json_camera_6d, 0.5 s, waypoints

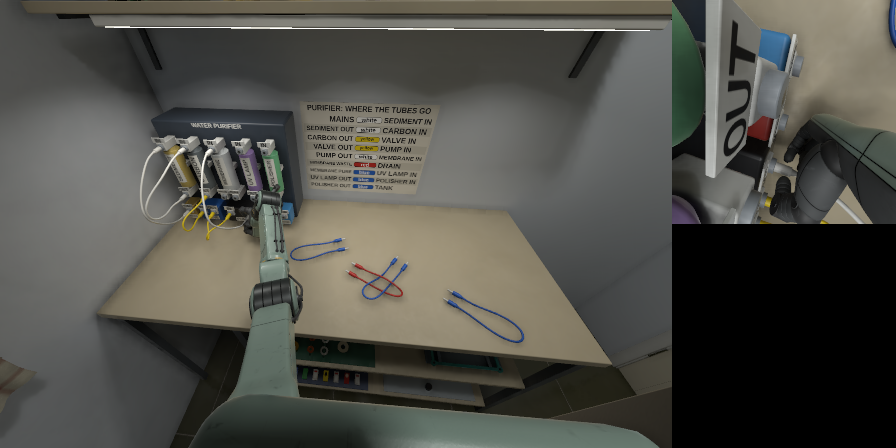R -370 -22 947, -84 -15 52, 24 76 60, 13, tips 20 33 128, 23 78 130, 8 53 80, -13 50 71. Base. Head -86 43. Camera 690, 0 -73 -68
{"arm": {"position": [-0.370, -0.022, 0.947], "rotation": [0.488, -0.627, 0.606, 0.236, 0.764, 0.601], "gripper": 0.013, "thumb": [0.020, 0.033, 0.128], "index": [0.023, 0.078, 0.130], "middle": [0.008, 0.053, 0.080], "ring": [-0.013, 0.050, 0.071]}, "base": [0.000, 0.000, 0.000], "head": [-1.500, 0.749]}

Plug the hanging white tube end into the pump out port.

{"arm": {"position": [-0.370, -0.022, 0.947], "rotation": [0.489, -0.628, 0.606, 0.235, 0.764, 0.601], "gripper": 0.040, "thumb": [0.018, 0.015, 0.143], "index": [0.020, 0.095, 0.141], "middle": [0.008, 0.053, 0.089], "ring": [-0.013, 0.048, 0.080]}, "base": [0.000, 0.000, 0.000], "head": [-1.500, 0.749]}
